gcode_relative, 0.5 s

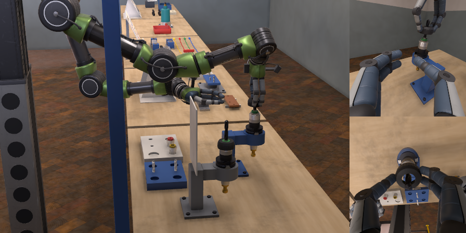R 747 -253 1072, -1 0 -100, -9 -100 0, 44, tips 0 -30 145, 12 30 146, -12 31 146. L 650 -104 1030, 82 -57 -9, -57 -82 -2, 24, tips 0 21 145, 12 -20 146, -12 -20 147. Base. Camera 153 -1965 1640, 16 93 -33, 98 -18 -1

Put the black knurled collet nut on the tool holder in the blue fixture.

T1 G91 G1 X-0.2 Y-0.6 Z-8.8 A0.0 B0.0 C0.0 S28.4
T2 G91 G1 X0.0 Y0.0 Z0.0 A0.0 B0.0 C0.0 S23.7
